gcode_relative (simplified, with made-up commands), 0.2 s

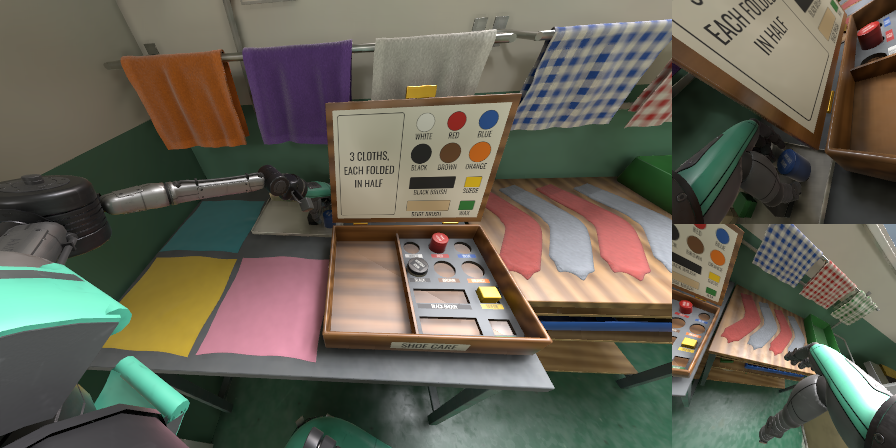R 404 -377 339, 0 0 -100, 100 0 0, 96, tips 15 -12 123, 21 106 124, 4 106 125, -13 107 122, -28 104 102. L 592 312 52, 18 -3 -98, -88 44 -17, 36, tips 15 -12 124, 15 -82 125, 7 -43 74, -10 -41 66, -21 -39 60. Base. Head 26 35. Camera 139 38 491, 65 36 -67, 43 -90 -6

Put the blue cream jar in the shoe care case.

T2 G91 G1 X0.9 Y-0.3 Z-5.2 A0.0 B0.0 C0.0 S36.3
